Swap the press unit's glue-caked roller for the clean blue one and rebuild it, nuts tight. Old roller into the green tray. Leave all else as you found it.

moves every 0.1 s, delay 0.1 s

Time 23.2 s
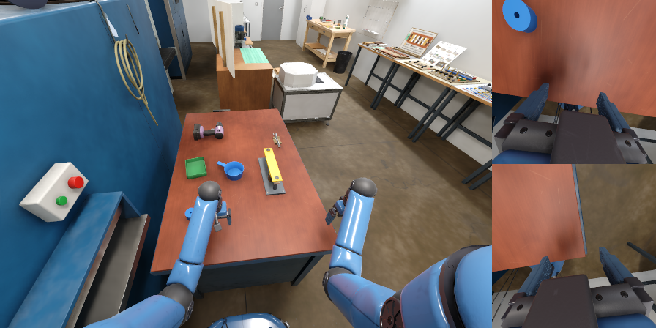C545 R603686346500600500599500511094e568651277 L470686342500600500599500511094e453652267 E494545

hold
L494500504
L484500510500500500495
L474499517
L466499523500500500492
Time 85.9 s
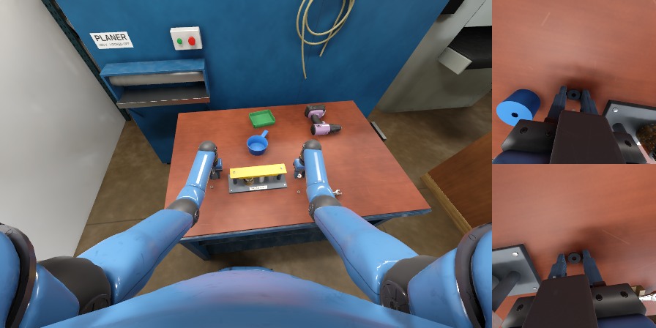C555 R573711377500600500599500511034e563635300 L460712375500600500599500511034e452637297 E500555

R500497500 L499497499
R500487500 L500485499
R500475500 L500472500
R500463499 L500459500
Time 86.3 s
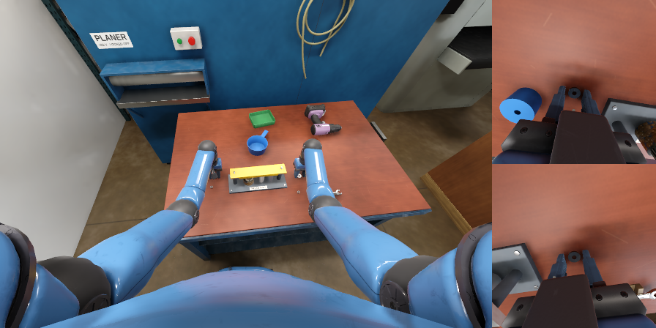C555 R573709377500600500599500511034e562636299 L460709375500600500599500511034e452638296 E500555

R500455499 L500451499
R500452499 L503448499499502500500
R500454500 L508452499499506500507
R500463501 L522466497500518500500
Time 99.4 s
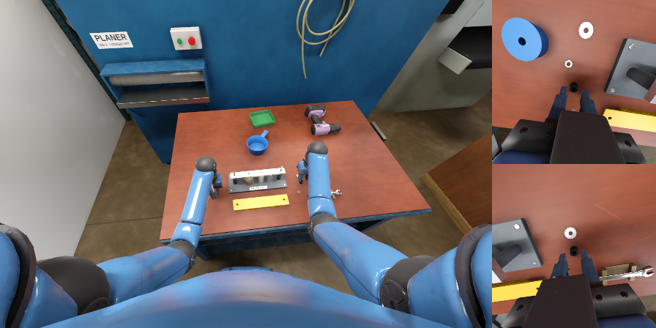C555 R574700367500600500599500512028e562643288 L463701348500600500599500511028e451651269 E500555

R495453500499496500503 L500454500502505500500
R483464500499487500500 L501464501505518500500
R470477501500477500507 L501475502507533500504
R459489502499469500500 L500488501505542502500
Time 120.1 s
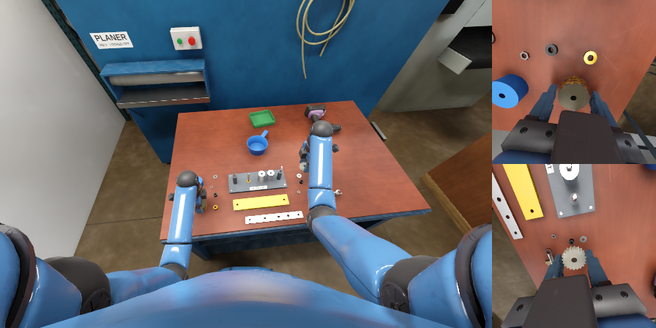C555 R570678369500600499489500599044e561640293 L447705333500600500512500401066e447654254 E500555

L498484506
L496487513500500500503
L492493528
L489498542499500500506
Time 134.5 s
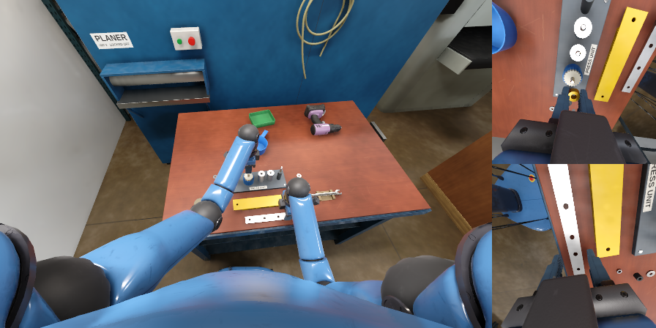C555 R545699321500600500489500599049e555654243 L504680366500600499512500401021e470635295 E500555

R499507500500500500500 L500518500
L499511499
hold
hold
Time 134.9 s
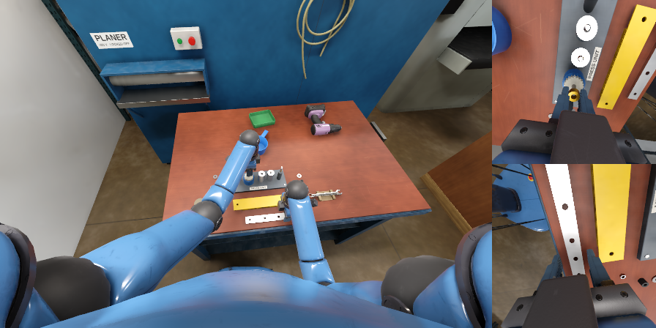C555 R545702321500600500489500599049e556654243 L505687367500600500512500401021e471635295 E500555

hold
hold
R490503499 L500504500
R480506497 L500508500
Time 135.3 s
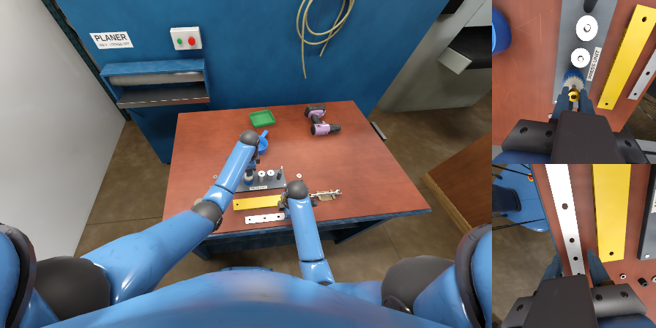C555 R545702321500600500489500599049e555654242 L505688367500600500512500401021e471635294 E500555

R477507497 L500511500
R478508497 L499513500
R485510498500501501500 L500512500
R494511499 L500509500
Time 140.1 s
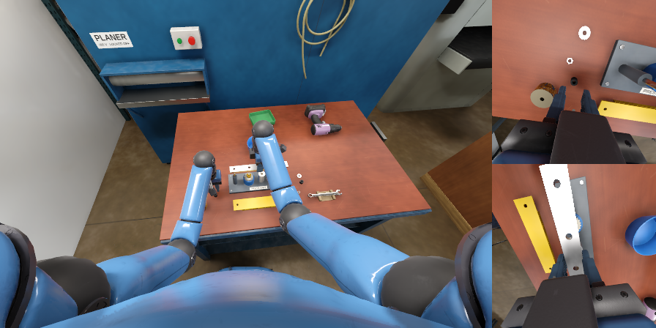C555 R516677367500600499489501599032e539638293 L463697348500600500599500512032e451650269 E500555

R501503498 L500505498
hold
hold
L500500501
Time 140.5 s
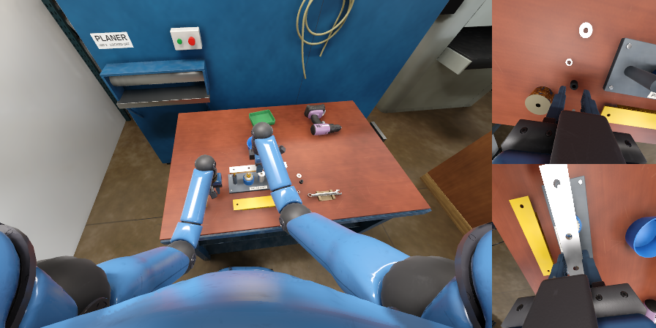C555 R516679368500600500489500599032e539638294 L463701348500600500599500512032e451651269 E500555

hold
R500500499
R500504499
R500509499
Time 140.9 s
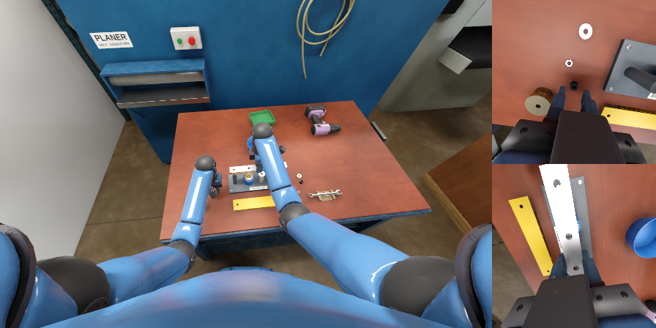C555 R516679368500600500489500599032e539638293 L463701348500600500599500512032e451651269 E500555

R500512499
R500514500
R500515500
R500514500
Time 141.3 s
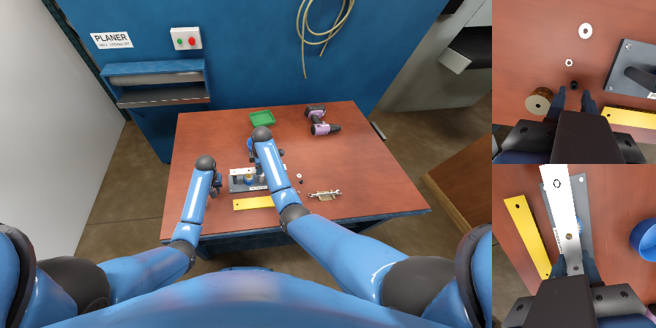C555 R516685368500600500489500599032e540639293 L463701348500600500599500512032e451651269 E500555

R500512500
R500510499
hold
R499501500
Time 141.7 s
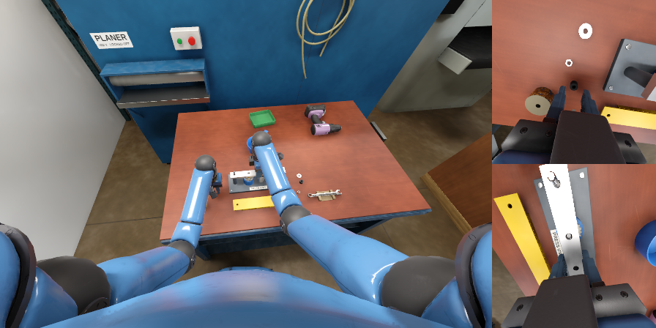C555 R516691368500600500489500599032e540639292 L463701348500600500599500512032e451651269 E500555

hold
R500499500
R500499500500500500511
hold
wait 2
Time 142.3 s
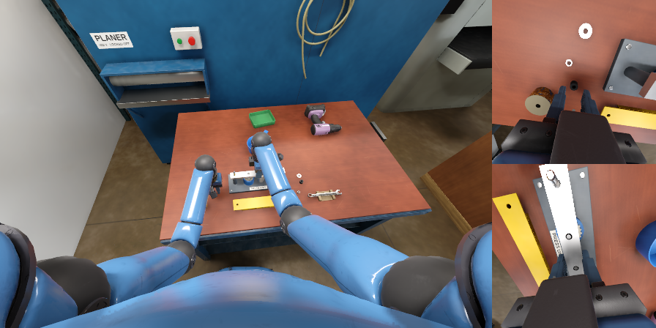C555 R516691368500600500489500599032e540639292 L463701348500600500599500512032e451651269 E500555

hold
R500500499
R500498499
R500485500
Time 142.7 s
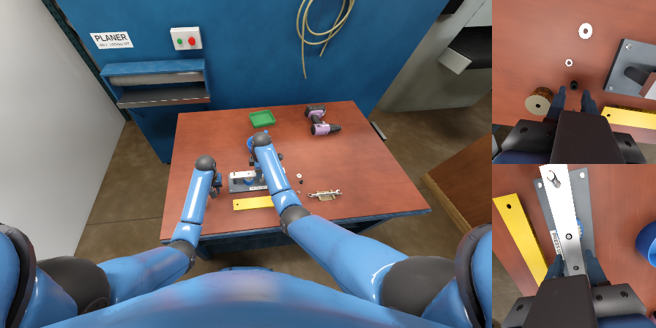C555 R516691368500600500489500599043e540639292 L463701348500600500599500512032e451651269 E500555

R501473500500501500500
R507470500500505500500
R515475499500512500497
R530486499500523500500
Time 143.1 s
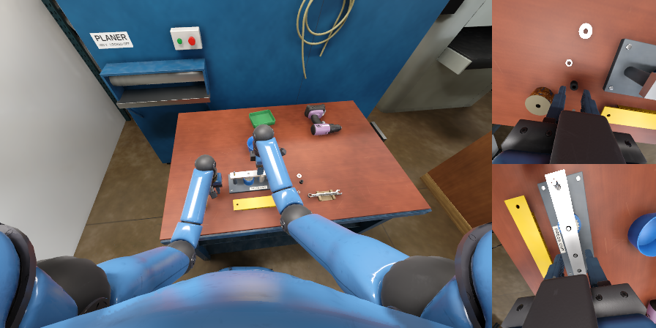C555 R518680368500600500494500600043e540639293 L463701348500600500599500512032e451651269 E500555

R543496498499533500500
R551500499499539500500
R554501499500541499500
R554500499500541499496
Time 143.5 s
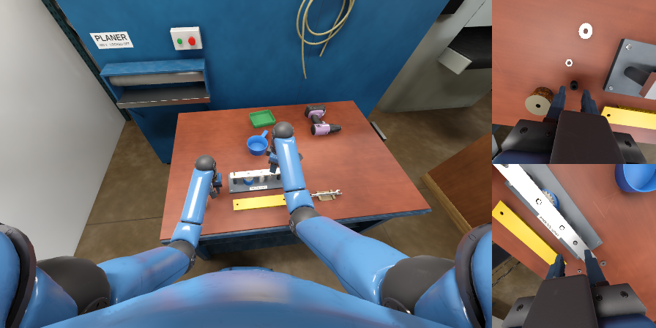C555 R537678368499600500545500589040e547640292 L463701348500600500599500512032e451651269 E500555

R553500498500541500494
R553500498500542500500
R552502498500540499500
R545511499499534499500
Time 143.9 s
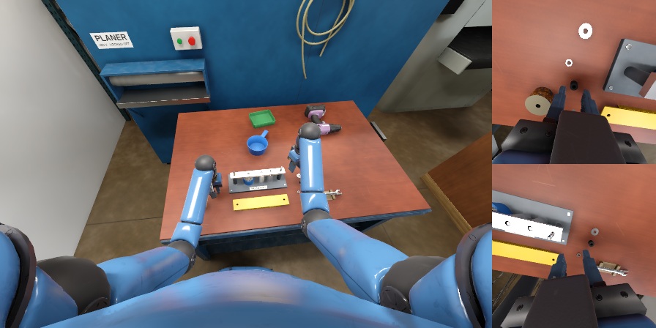C555 R561678367499600500590500544034e557642290 L463701348500600500599500512032e451651269 E500555

R535524499499527500500
R520536500500516500500
R507543499501506499500
R500537499
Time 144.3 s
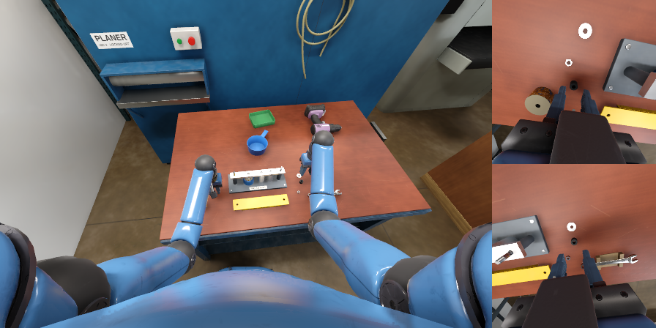C555 R574691367499600499599501511034e562642289 L463701348500600500599500512032e451651269 E500555

R498526500
R499513500
hold
hold
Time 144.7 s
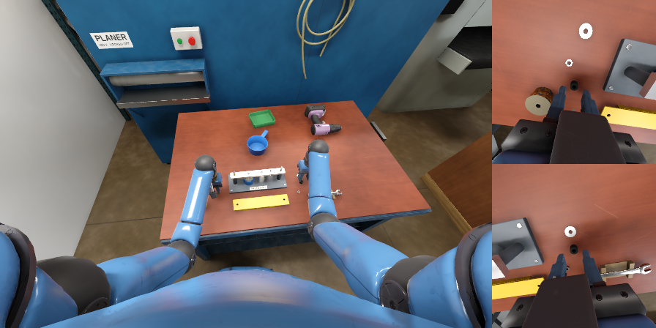C555 R574701367500600500599500511034e562643288 L463701348500600500599500512032e451651269 E500555

hold
R499503500 L500503500
R499508500 L500508500
R500515500 L500515500
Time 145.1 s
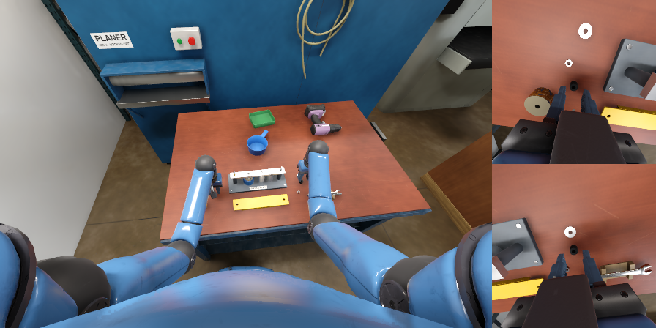C555 R574702367500600500599500511034e562643288 L463702348500600500599500512032e451651269 E500555

R500520500 L500520500
R500518499 L500518500
R500513499 L500513499
R500507500 L500507499
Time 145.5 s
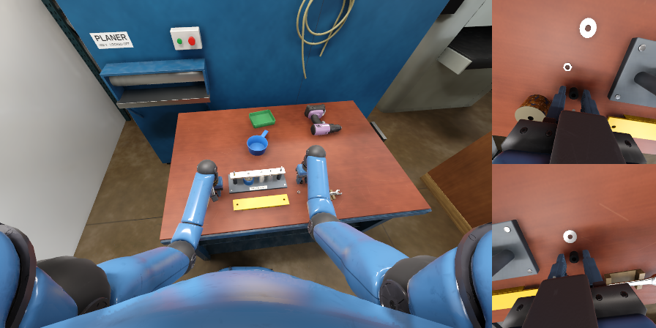C555 R574710367500600500599500511034e562643288 L463710348500600500599500512032e451651269 E500555

hold
hold
R500499499500500500466 L500499500500500500468
hold
R500500500
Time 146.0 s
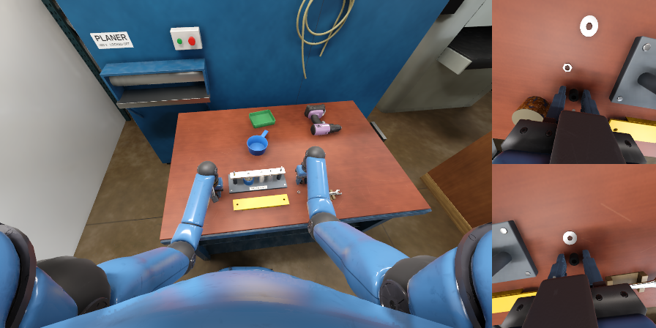C555 R574711367500600500599500511034e562643288 L463711348500600500599500512032e451651269 E500555

hold
hold
hold
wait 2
R500487500 L500487500
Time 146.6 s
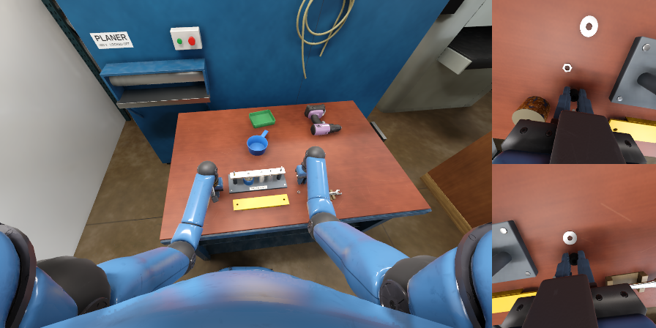C555 R574711367500600500599500511017e562643288 L463711348500600500599500512017e451651269 E500555

R500472500 L500472500
R500460499 L500460500
R500453499 L500453500
R499449500 L501450501501500500500
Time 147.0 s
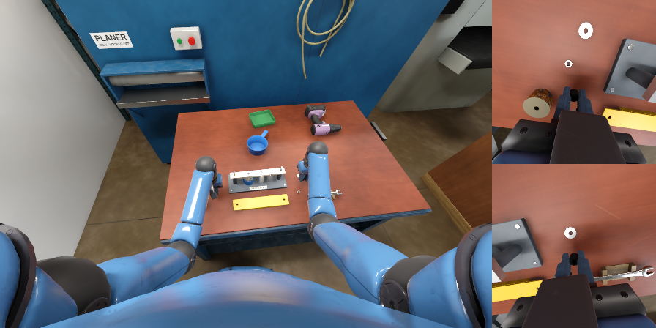C555 R574700367500600500599500511017e562643287 L463700348500600501599500512017e451651269 E500555

R496451501 L504452503504500499500
R483462503 L514462511505500499500
R469474505 L526473519504500499500
R458487507 L534487524499500500500
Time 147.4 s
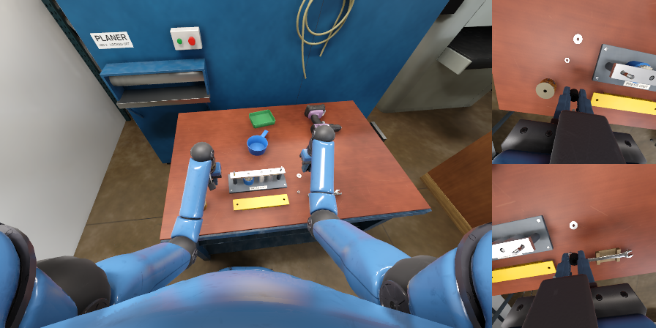C555 R571680368500600501599500511017e561641291 L466680351501600506599498511017e452649273 E500555

R453496508 L538496526495500501500
R455500508 L537499525495500501500
R461501506 L532500521497500500500
R475505503 L520505512
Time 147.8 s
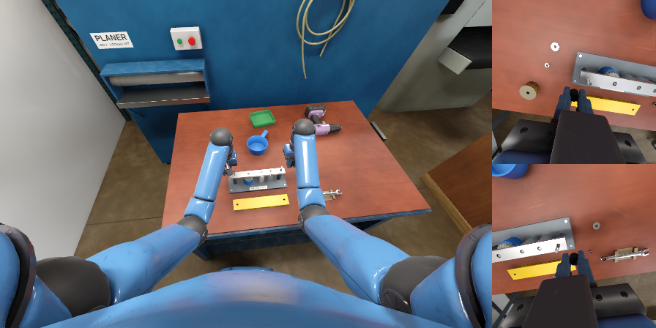C555 R551676370501600500599499511017e554640293 L482676361500600501599500512017e460642287 E500555

R489507500 L509508504500500500500
R497504499 L503505500
R499501499 L500501500
hold
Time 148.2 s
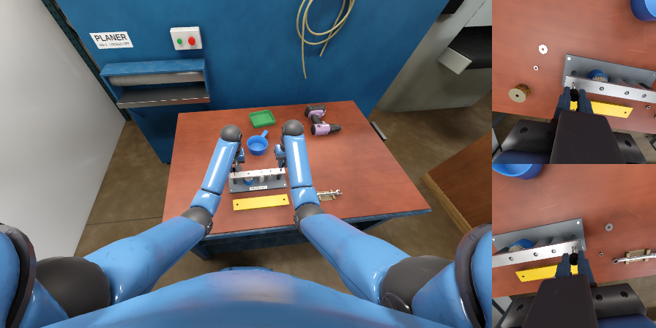C555 R544679371500600500599500511017e551639294 L487679365500600500599500512017e463639291 E500555

hold
hold
hold
R500504500 L500505499
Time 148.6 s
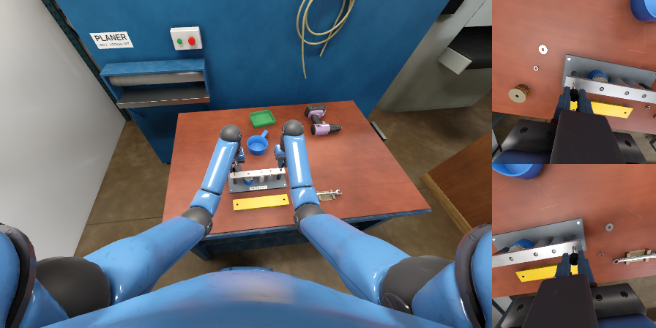C555 R544679371500600500599500511017e551639294 L487679365500600500599500512017e463639291 E500555

R500510500 L500510499
R500516500 L500516499
R500519500 L500519500
R500516500 L500517500
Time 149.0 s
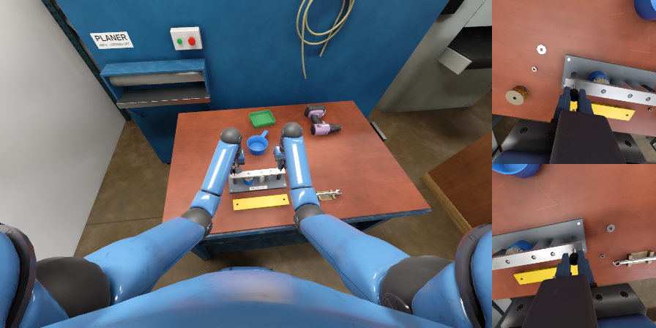C555 R544683372500600500599500511017e551640294 L487683365500600500599500512017e463640290 E500555

R500511500 L500511500
R500506500 L500505500
L500501500
hold
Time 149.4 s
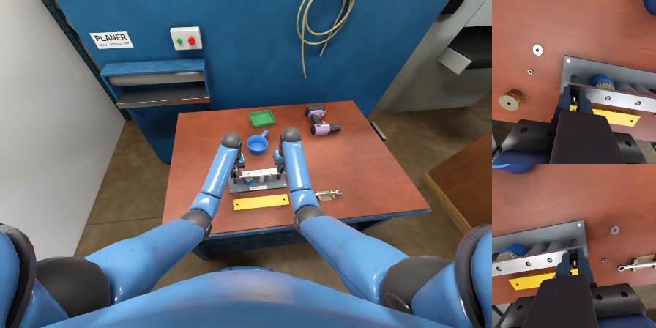C555 R544689371500600500599500511017e551640293 L487689365500600500599500512017e463641289 E500555

hold
R500499500500500500511 L500500500500500500511
hold
hold
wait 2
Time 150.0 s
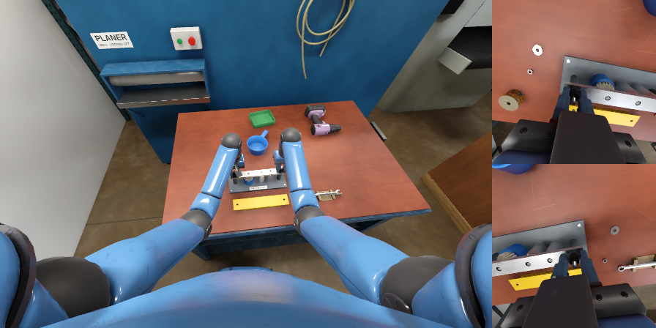C555 R544688371500600500599500511028e551640293 L487689365500600500599500512027e462641289 E500555

hold
R500493499 L500492500
R500481499 L500480500
R505476501 L502476497500504500504
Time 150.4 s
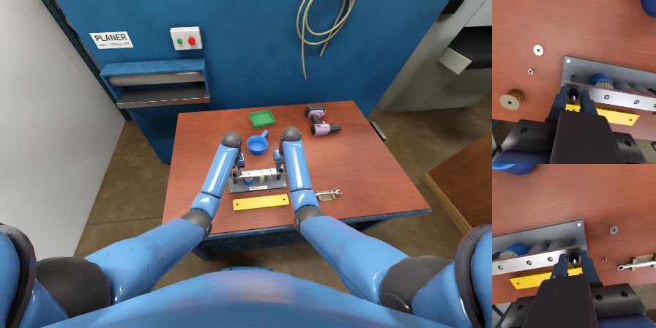C555 R544686371500600500599500511028e551640292 L487686365500600500599500512028e463640289 E500555

R514479503 L505481492500512500500
R526487504499500500504 L511490485500524500513
R538494507 L517500478500536500500
R546501509500500500507 L521506472499544500523
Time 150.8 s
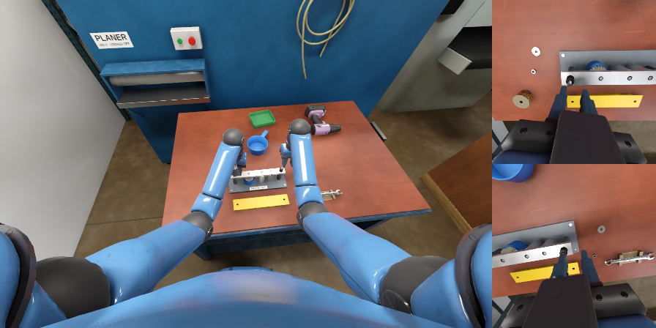C555 R553678373500600499599500511028e554639295 L491680360500600501599500484035e464641288 E500555

R548506508 L523507470499547500500
R539516506500500500504 L523507470500548500510
R524531504 L522507470500548500500
R511541502 L520510471500546500508
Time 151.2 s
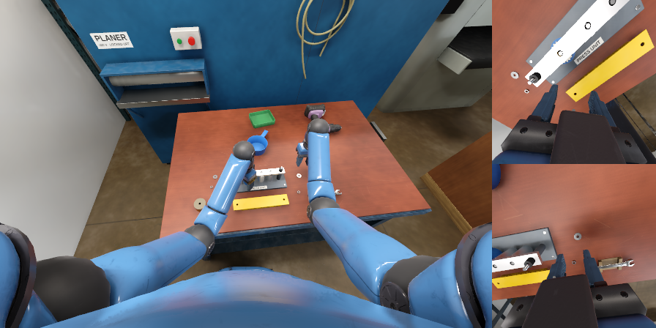C555 R571684376499600499599501511036e561636298 L500683347500600500563500423061e465645279 E500555

R503543501 L518514474500542500500
R500537500 L513523481499531500500
R499528499 L507535490499516500500
R499517500 L502537497500505499500
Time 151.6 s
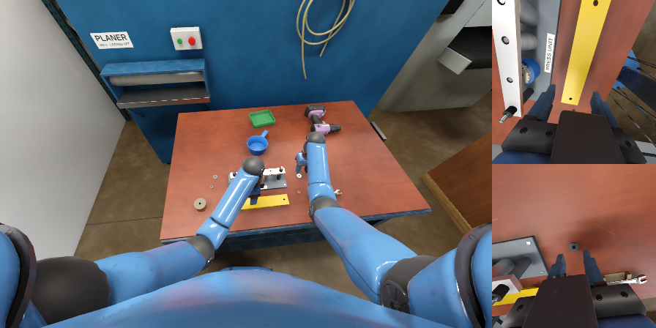C555 R573701377500600499599500511036e563636299 L508692337499600500513500401069e466648272 E500555

L500528499
L500516500
L500506500
R500500499
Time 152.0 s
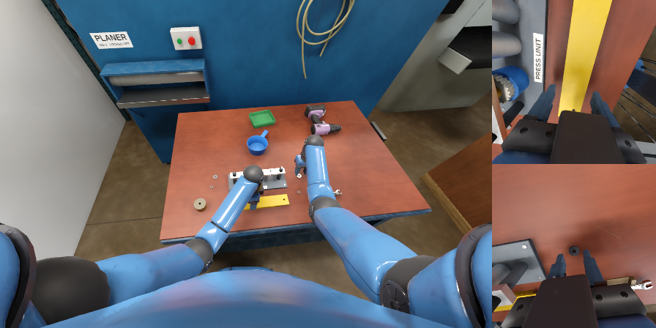C555 R573704377500600499599500511036e562636298 L508702337500600500511500401069e464649270 E500555

hold
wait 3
R500500500
hold
hold
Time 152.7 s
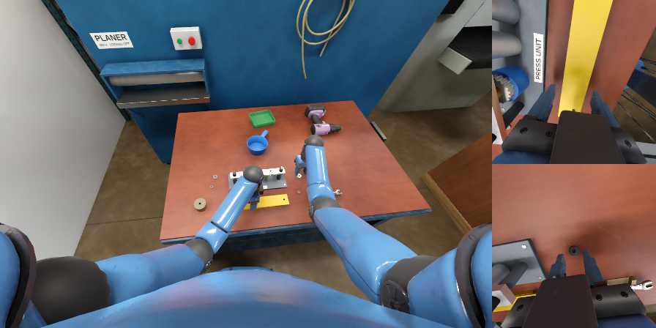C555 R573705377500600499599500511036e562636298 L508702337500600500512500401069e464649270 E500555

L510503500
L520506501
R500500500 L524507502
L523508503
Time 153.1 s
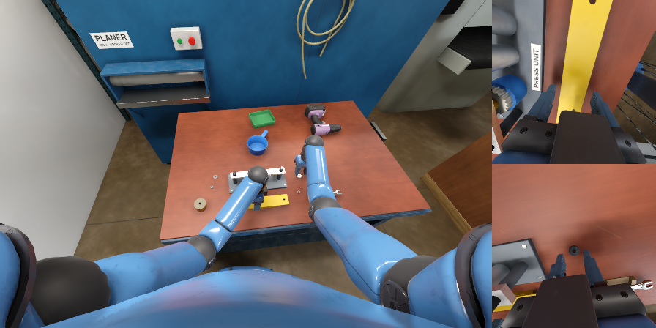C555 R573704377500600499599500511036e563636299 L514704337500600500512500401069e467648271 E500555

L515510501500500500500
L506511500
L502511500
L500510500
